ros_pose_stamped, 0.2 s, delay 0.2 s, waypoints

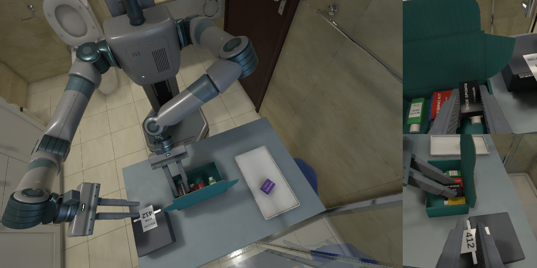R 751 -214 171, 18 65 -74, 96 -27 0, 20. L 728 -61 92, 75 0 -66, 0 -100 0, 33. Base. Camera 903 -8 797, -46 12 -88, 35 93 -6
right_pose: {position: {x: 0.7510, y: -0.2143, z: 0.1711}, orientation: {x: -0.743, y: -0.564, z: -0.285, w: 0.219}}
right_gripper: {position: 0.0201}
left_pose: {position: {x: 0.7281, y: -0.0611, z: 0.0920}, orientation: {x: -0.912, y: 0.000, z: -0.410, w: 0.000}}
left_gripper: {position: 0.0328}
base: {forward: 0.0000, left: 0.0000, turn_left: 0.000}

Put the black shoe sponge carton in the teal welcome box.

right_pose: {position: {x: 0.7509, y: -0.2137, z: 0.1713}, orientation: {x: -0.743, y: -0.564, z: -0.285, w: 0.218}}
left_pose: {position: {x: 0.7329, y: -0.0613, z: 0.0748}, orientation: {x: -0.912, y: 0.000, z: -0.410, w: 0.000}}
left_gripper: {position: 0.0307}
base: {forward: -0.0002, left: -0.0003, turn_left: 0.000}
